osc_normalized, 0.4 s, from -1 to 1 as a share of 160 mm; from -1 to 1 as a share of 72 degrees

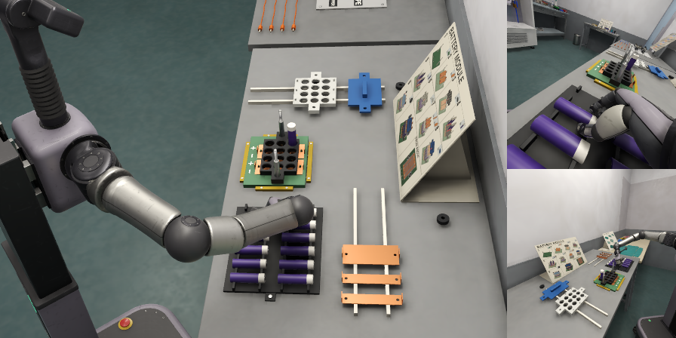R 388 -284 20, -38 32 -87, 64 77 0, 10, tips 12 23 105, 12 55 106, 6 37 62, -8 34 55. Base. Camera -195 -1310 1263, 36 65 -67, 82 -56 -9

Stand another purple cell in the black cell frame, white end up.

[-0.080, 0.063, 0.182, 0.000, 0.000, 0.000, 0.84, 0.000, 0.000, 0.000, 0.000, 0.000, 0.000, 0.000, 0.000, -0.009, 0.000, -0.001, -0.019, 0.000, 0.000, 0.000]
